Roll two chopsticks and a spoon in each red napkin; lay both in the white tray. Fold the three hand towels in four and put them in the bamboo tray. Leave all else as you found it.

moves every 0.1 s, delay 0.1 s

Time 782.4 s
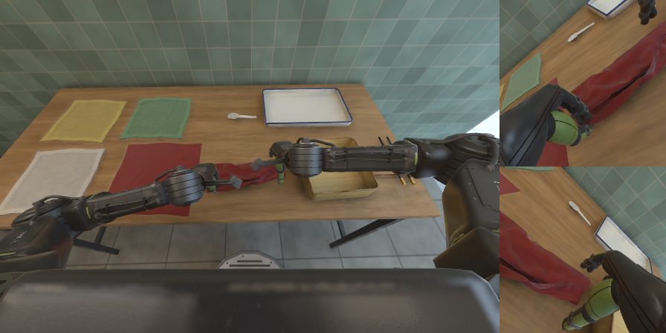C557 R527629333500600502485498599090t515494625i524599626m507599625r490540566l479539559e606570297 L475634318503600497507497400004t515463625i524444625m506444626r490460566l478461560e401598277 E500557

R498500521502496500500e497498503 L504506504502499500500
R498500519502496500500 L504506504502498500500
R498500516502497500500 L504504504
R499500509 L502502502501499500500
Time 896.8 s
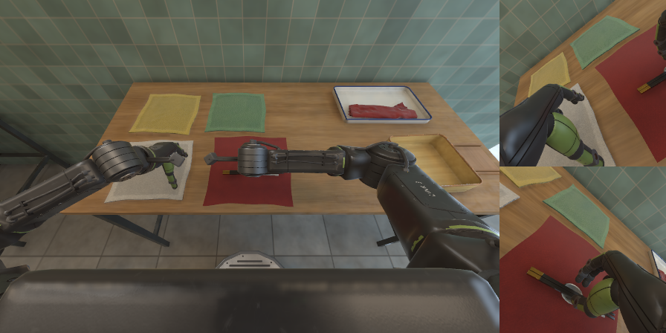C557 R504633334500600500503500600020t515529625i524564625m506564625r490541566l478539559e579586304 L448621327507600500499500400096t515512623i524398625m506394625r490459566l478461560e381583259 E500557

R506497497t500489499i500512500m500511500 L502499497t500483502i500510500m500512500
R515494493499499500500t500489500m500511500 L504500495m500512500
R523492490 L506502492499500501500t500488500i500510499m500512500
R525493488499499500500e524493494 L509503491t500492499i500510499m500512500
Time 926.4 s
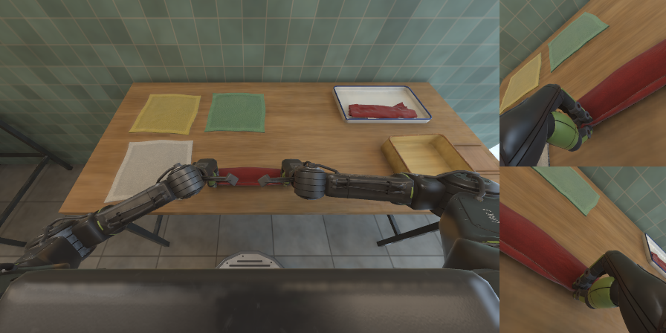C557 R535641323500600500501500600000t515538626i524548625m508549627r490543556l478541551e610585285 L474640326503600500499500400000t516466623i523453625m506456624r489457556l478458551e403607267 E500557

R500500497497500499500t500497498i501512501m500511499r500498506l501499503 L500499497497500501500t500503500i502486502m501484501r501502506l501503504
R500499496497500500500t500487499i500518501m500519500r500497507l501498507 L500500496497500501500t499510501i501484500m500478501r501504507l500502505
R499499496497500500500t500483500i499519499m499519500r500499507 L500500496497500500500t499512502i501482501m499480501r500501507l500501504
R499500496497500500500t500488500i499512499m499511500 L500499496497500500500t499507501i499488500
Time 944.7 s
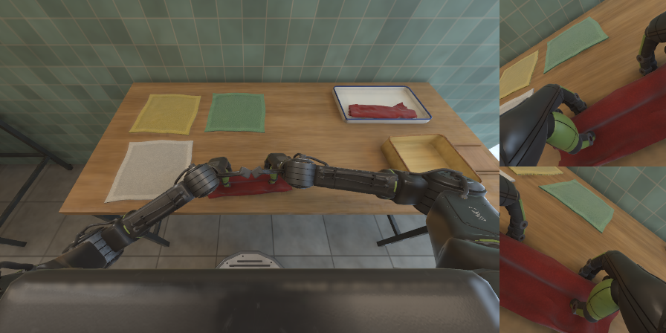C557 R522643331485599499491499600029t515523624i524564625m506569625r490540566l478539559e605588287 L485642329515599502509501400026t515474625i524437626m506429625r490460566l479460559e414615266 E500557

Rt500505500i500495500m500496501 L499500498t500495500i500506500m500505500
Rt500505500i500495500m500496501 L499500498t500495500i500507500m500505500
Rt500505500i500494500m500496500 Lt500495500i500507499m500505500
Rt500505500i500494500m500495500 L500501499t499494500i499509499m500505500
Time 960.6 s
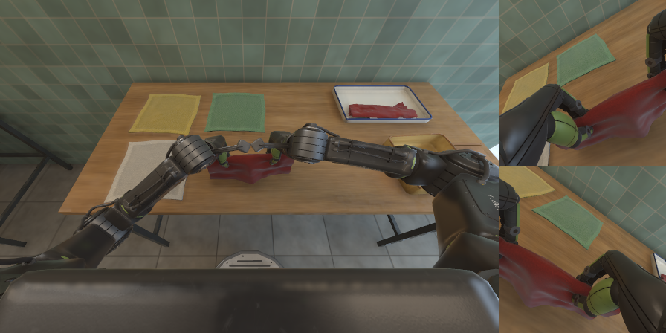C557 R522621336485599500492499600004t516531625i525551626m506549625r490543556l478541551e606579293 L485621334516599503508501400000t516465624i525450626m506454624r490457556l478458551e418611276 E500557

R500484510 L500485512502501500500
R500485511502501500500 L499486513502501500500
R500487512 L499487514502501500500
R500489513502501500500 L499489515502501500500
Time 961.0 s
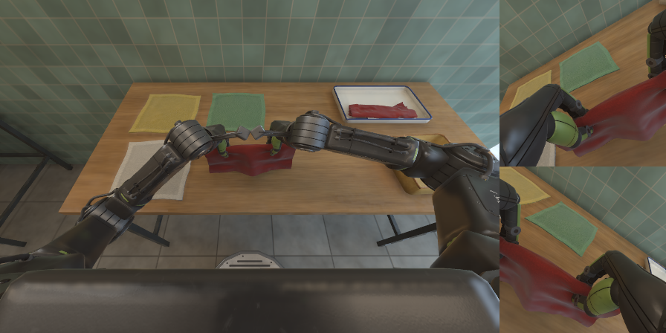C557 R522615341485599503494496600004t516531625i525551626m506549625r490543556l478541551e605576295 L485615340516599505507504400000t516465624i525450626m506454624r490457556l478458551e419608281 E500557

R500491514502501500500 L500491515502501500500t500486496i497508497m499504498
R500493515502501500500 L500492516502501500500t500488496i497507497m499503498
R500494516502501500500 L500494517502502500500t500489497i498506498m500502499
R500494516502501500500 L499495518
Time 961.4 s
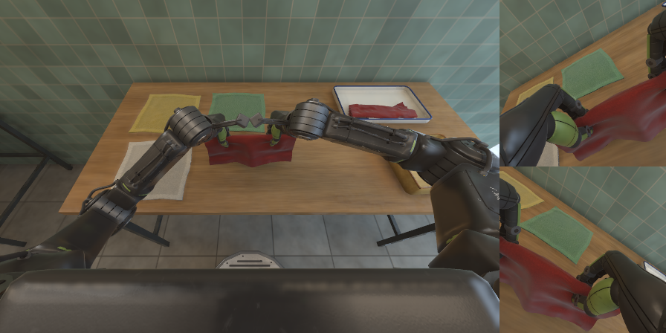C557 R522612348485599506495494600004t516531625i525551626m506549625r490543556l478541551e603574297 L485611348516599507505506400000t516465625i524450626m505453624r490457556l478458551e420606285 E500557

R500494516502501500500 L499495518502501500500t500488496i498508497m500503498
R500494517502501500500e496495505 L500495518503501500500t500490498i498507498m500502499
R501495517502501500500e496494505 L500495519t500488496i497508497m500503498
R500495517502501500500 L499495519502501500500t500486496
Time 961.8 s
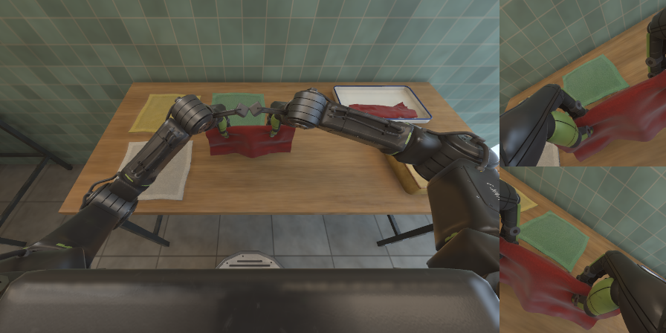C557 R523610356485599508497491600004t516531625i525551626m506549625r490543556l478541551e601573299 L485610356516598509503509400000t516466625i525449626m506453624r490457556l478458551e422603288 E500557

R500496518502501500500 L499496519503501500500t501484495i497510497m499504498
R501496519503501500500t500513497i498494498m500495498 L500497519t501482494i497510496m499505497
R501496518t500515496i497493497m499494497 L500496520502501500500t501480493i496510496m499506497
R500496518502500500500t501517495i497492497m499493496 L500497519502501501500t501480493i496510496
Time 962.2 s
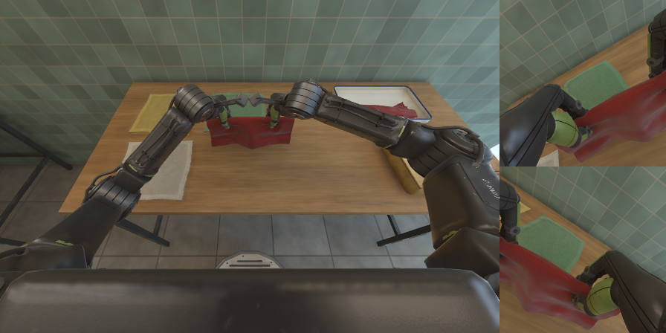C557 R523609366485598512498488599004t516531625i524551626m506548626r490543556l478541551e598572301 L485608367516598512502512401000t516465625i525450626m506454624r490457556l478458551e424600293 E500557

R500496518502501500500t501516496m499494497 L500497519502501501500
R501497517502501500500t501517495 L500498519502501500500
R500497517502501501500t501515496 L499498518502501500500
R500498517502501501500t500512497i499494498m500496498 L499498517502501500500
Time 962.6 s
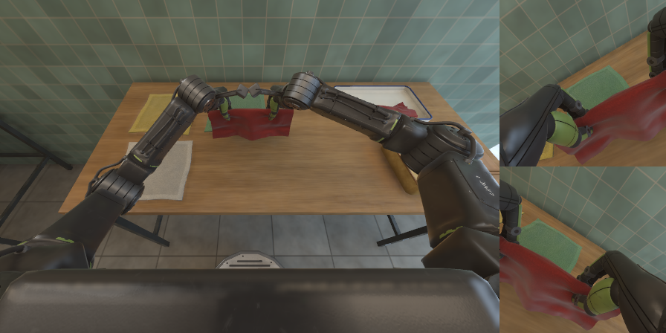C557 R523608373485598514499486599004t516531625i524551626m506548626r490543556l478541551e596571302 L486607375516598514501514401000t516465625i525450626m506454624r490457556l478458551e426598295 E500557

R501498516502500500500t500513497i499493498m500495498 L500499517502501500500
R501498515502500500500t501515496i498492497m499494497e493496505 L500499517502501500500
R500498514502501500500t501517495i497491497m499493497 L500499514502501500500
R500499508t501519494i497490496m499493496 L499499508
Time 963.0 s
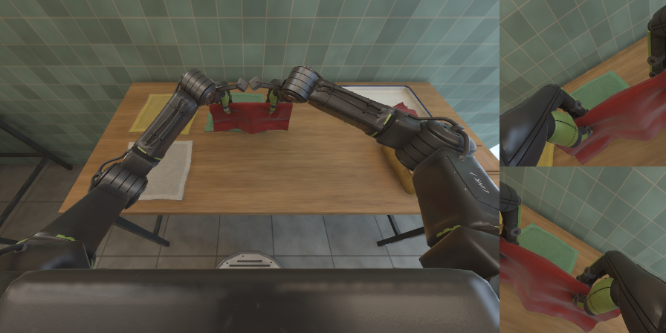C557 R523608381485597516500484599003t516531625i525551626m506547626r490543556l478541551e593571304 L486607383516597516500516401000t516465625i525450626m506454624r490457556l478458551e429596298 E500557

Rt501518495i497491497
Rt501516495i497492497m499495497
Rt501518495m499494497
Rt501519494i497491496m499493496
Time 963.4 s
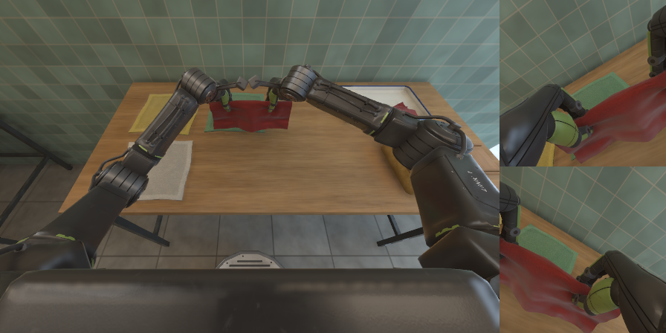C557 R523608382485597517501483599003t516531625i525551626m507547625r490543556l478541551e592570305 L486607384516597517499517402000t516465625i525450626m506454624r490457556l478458551e429595298 E500557

Rt501521494i497490496 L500499499
Rt501522493m498492496
Rt501522493i496489496
hold
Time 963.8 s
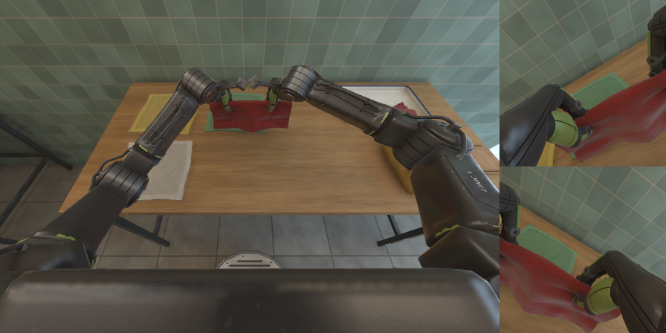C557 R523608382485597517501483599002t516532625i525551626m508547625r490543556l478541551e592570305 L486607384516597517499517401000t516465625i525450626m506454624r490457556l478458551e429595298 E500557

hold
hold
hold
R500498499
hold
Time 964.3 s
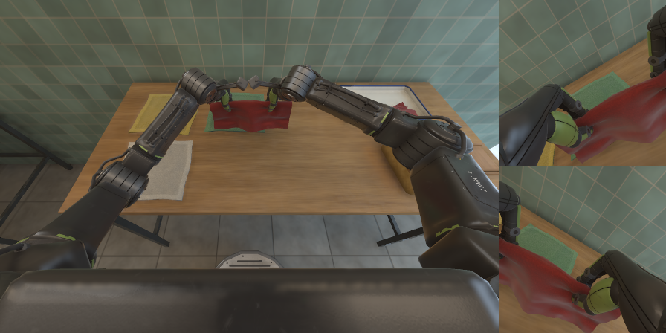C557 R523608382485597517501483599002t516532625i524551626m508546625r490543556l478541551e592570305 L486607384516597517499517402000t516465625i525450626m506454624r490457556l478458551e429595298 E500557

hold
hold
hold
hold
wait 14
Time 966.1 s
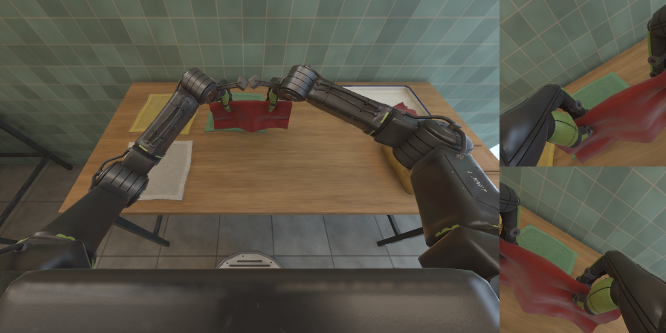C557 R523608382485597517501483599002t516532625i524551626m508546625r490543556l478541551e592570305 L486607384516597517499517402000t516465625i525450625m506454624r490457556l478458551e429595298 E500557

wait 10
B500499500
B501497500
B501496500
B501495500
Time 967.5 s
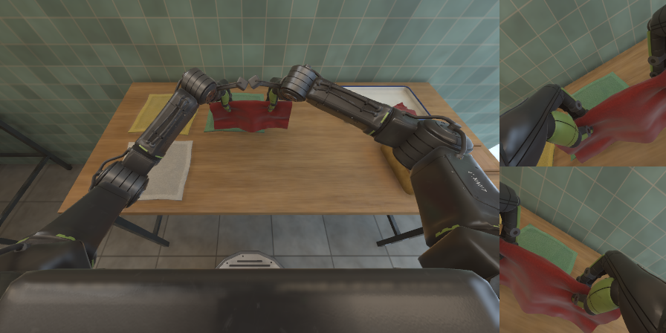C557 R523608382485597517501483599002t516532625i524551626m508546625r490543556l478541551e592570305 L486607384516597517499517402000t516465625i525450625m506454624r490457556l478458551e429595298 E500557

B501494500
B501494500
B502493500
B502492500
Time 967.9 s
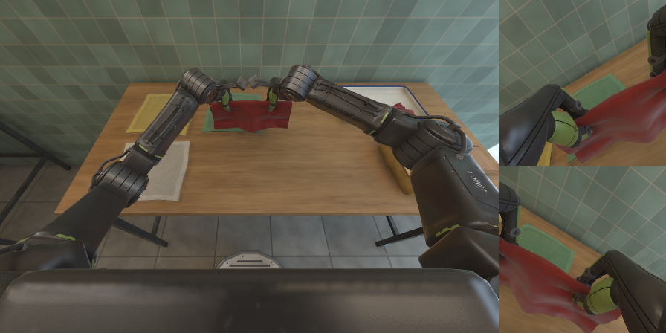C557 R523608382485597517501483599002t516532625i524551626m508546625r490543556l478541551e591570305 L486607384516597517499517402000t516465625i525450625m506454624r490457556l478458551e429595298 E500557

B502491500
B502491500
B502490500
B502490499
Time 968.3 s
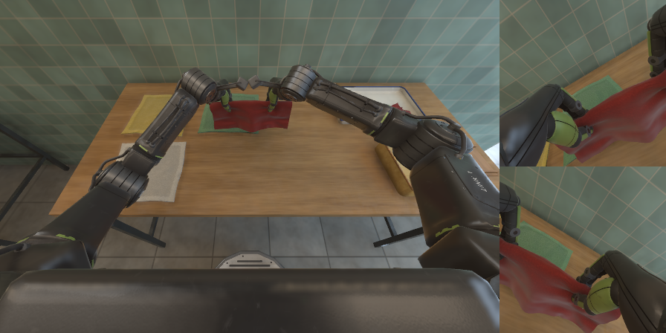C557 R523608382485597517501483599002t516532625i524551626m508546625r490543556l478541551e592570305 L486607384516597517499517402000t516465625i525450625m506454624r490457556l478458551e429595298 E500557

B502490499
B502490500
B502490500
B502490500
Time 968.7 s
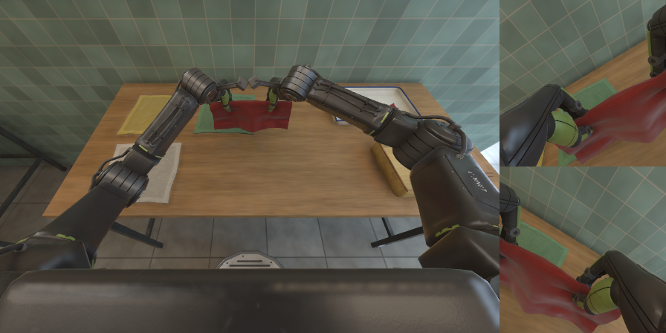C557 R523608382485597517501483599002t516532625i524551626m508546625r490543556l478541551e591570305 L486607384516597517499517402000t516465625i525450625m506454624r490457556l478458551e429595298 E500557

B502490500
B502490500
B502491500
B502492500
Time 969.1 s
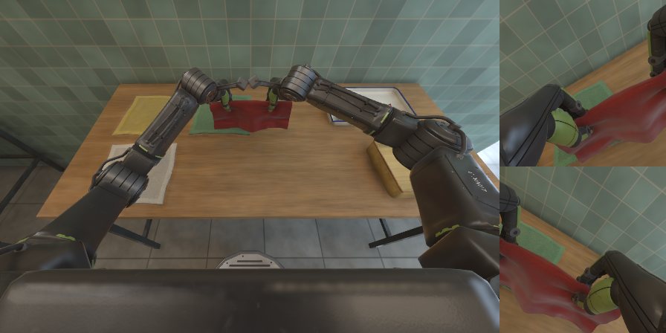C557 R523608382485597517501483599001t516532625i524551626m508546625r490543556l478541551e591570305 L486607384516597517499517402000t516465625i525450625m506454624r490457556l478458551e429595298 E500557

B502493500
B502494500
B501494500
B501495500
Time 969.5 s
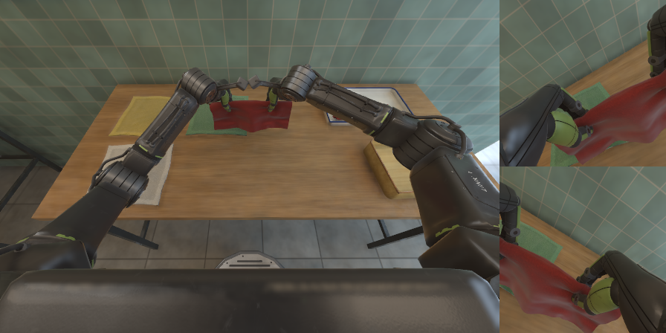C557 R523608382485597517501483599001t516532625i524550626m507546625r490543556l478541551e592570305 L486607384516597517499517401000t516465625i525450625m506454624r490457556l478458551e429595298 E500557

B501496500
hold
B500499500
hold
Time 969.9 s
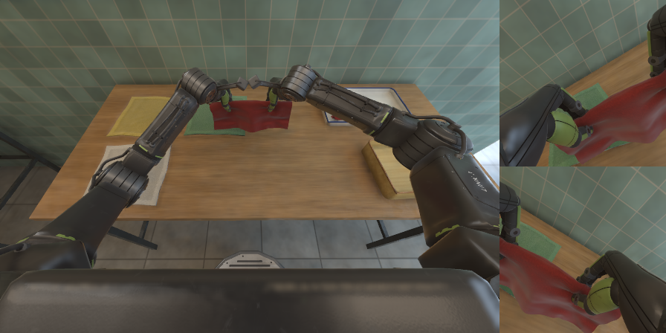C557 R523608382485597517501483599001t516532625i524550626m507546625r490543556l478541551e592570305 L486607384516597517499517401000t516465625i525450625m506454624r490457556l478458551e429595298 E500557

B500499500
B500498500
B501497500
B501496500
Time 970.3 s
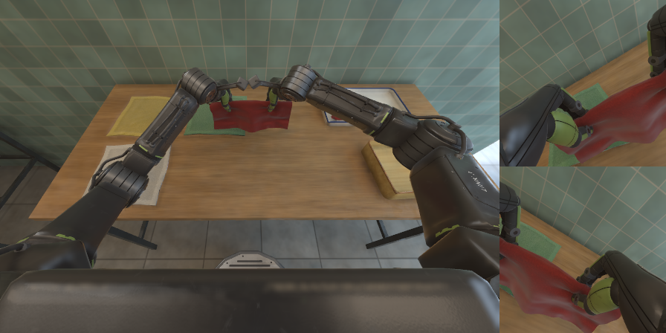C557 R523608382485597517501483599001t516532625i524550626m507546625r490543556l478541551e592570305 L486607384516597517499517402000t516465625i525450625m506454624r490457556l478458551e429595298 E500557

B501495500
B501493500
B502493499
B502492499
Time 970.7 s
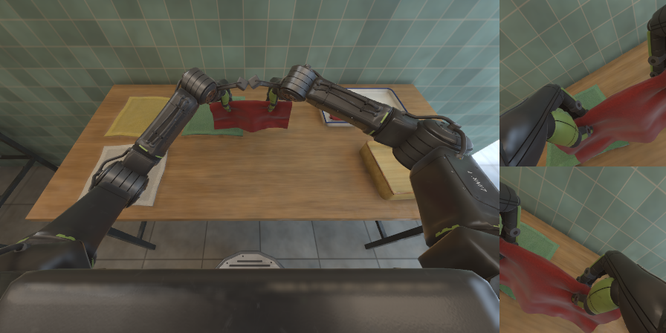C557 R523608382485597517501483599001t516532625i524550626m507546625r490543556l478541551e592570305 L486607384516597517499517401000t516465625i525450625m506454624r490457556l478458551e429595298 E500557

B502492500
B502491500
B502490500
B502490500
